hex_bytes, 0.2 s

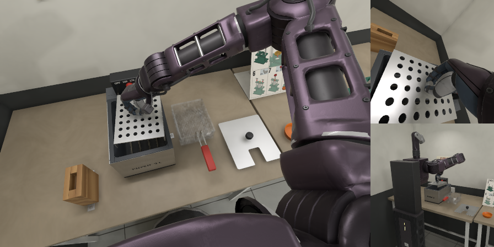R -148 442 320, 0 100 0, -95 0 32, 8, tips 13 28 104, 20 48 105, 5 49 105, -8 36 47, -18 35 42. Base. Head -16 58. Camera 674, 0 85 53, 100 0 0

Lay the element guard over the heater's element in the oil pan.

85488282480280D77CFFF800800800800800800800800800800800800800800800800800800800800
